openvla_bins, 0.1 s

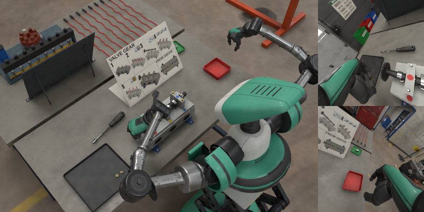R 385 -313 1678, 2 61 79, -43 -71 56, 22, tips 15 21 124, 16 72 125, 6 44 74, -10 40 66, -21 39 60. L -91 125 1434, 4 61 79, 100 -5 -1, 0, tips 18 -35 106, 19 -55 108, 6 -45 63, -10 -43 56, -22 -42 51. Base. Camera 1404, -2 -61 -80

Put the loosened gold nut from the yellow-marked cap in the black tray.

128 128 128 128 128 128 59 128 128 128 128 128 128 128 128 128 128 128 128 128 128 128 116 139 122 129 141 145 0 128 128 128 128 128 128 128 128 128 128 128 128 128 128 128 128 128 128
